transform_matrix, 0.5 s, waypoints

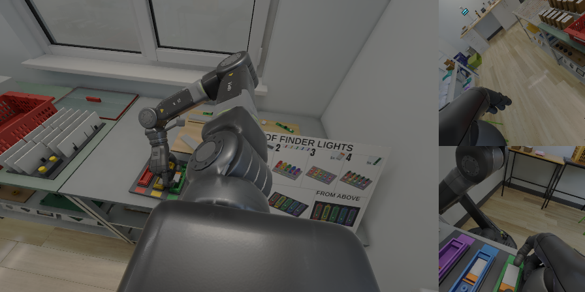R 203 -396 60, -41 0 -91, 2 100 -1, 22, tips 16 21 107, 17 71 108, 6 45 63, -10 43 56, -22 42 51. L 518 140 524, 0 0 -100, -100 0 0, 96, tips 15 12 123, 21 -106 124, 4 -106 125, -13 -107 122, -28 -104 102. Base. Head -81 47. Camera 23 -81 602, 7 -67 -74, -99 -15 4
right matrix: -0.913 0.025 -0.407 0.203 0.025 1.000 0.004 -0.396 0.407 -0.006 -0.914 0.060; gripper: 0.022; thumb: 0.016 0.021 0.107; index: 0.017 0.071 0.108; middle: 0.006 0.045 0.063; ring: -0.010 0.043 0.056; little: -0.022 0.042 0.051
left matrix: -0.001 -1.000 -0.001 0.518 -1.000 0.001 0.002 0.140 -0.002 0.001 -1.000 0.524; gripper: 0.096; thumb: 0.015 0.012 0.123; index: 0.021 -0.106 0.124; middle: 0.004 -0.106 0.125; ring: -0.013 -0.107 0.122; little: -0.028 -0.104 0.102
base: 0.000 0.000 0.000
head: -1.420 0.819

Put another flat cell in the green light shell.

right matrix: -0.912 0.051 -0.408 0.205 0.045 0.999 0.024 -0.391 0.409 0.003 -0.913 0.047; gripper: 0.018; thumb: 0.016 0.022 0.106; index: 0.018 0.067 0.106; middle: 0.006 0.044 0.066; ring: -0.010 0.042 0.059; little: -0.022 0.041 0.053
left matrix: -0.001 -1.000 -0.001 0.518 -1.000 0.001 0.002 0.139 -0.002 0.001 -1.000 0.524
